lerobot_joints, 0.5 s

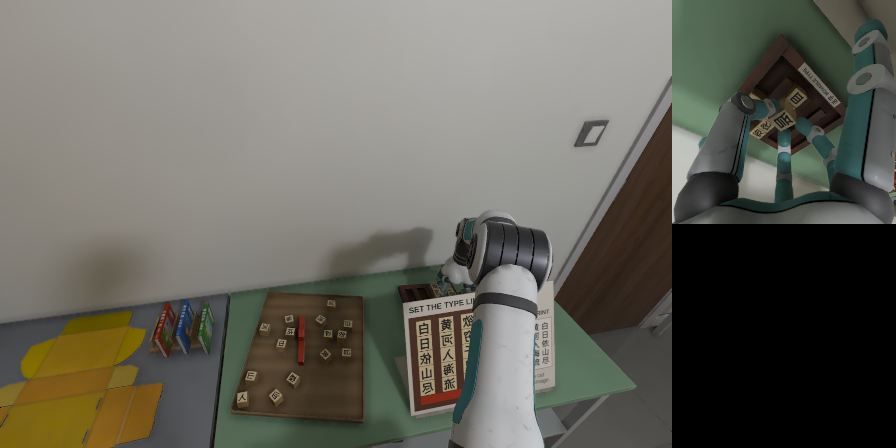R joints 31 54 71 0 55 -104, 630 -336 101, 0 1 -100, 29 96 1, 28, tips 0 -21 146, 102 -33 138, 13 18 146, -13 18 146, -103 -33 138. Torso joints 693. Base. Camera 29 167 876, 80 -16 -58, -20 -98 0
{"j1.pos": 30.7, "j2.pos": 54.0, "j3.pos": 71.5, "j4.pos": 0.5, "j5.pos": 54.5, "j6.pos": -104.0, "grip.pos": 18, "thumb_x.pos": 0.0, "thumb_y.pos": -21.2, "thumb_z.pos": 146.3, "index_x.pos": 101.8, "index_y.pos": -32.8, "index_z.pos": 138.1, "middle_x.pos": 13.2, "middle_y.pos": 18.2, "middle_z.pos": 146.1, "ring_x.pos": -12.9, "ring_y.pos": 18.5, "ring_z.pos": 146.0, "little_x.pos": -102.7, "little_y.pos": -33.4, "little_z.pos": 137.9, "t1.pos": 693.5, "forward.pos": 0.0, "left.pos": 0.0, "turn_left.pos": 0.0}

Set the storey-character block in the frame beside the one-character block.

{"j1.pos": 32.8, "j2.pos": 60.6, "j3.pos": 64.3, "j4.pos": 0.1, "j5.pos": 54.9, "j6.pos": -116.3, "grip.pos": 15, "thumb_x.pos": 0.0, "thumb_y.pos": -19.3, "thumb_z.pos": 145.4, "index_x.pos": 101.2, "index_y.pos": -32.9, "index_z.pos": 137.9, "middle_x.pos": 12.1, "middle_y.pos": 16.4, "middle_z.pos": 145.1, "ring_x.pos": -11.1, "ring_y.pos": 17.4, "ring_z.pos": 145.1, "little_x.pos": -106.5, "little_y.pos": -34.4, "little_z.pos": 135.0, "t1.pos": 693.4, "forward.pos": 0.0, "left.pos": 0.0, "turn_left.pos": 0.0}
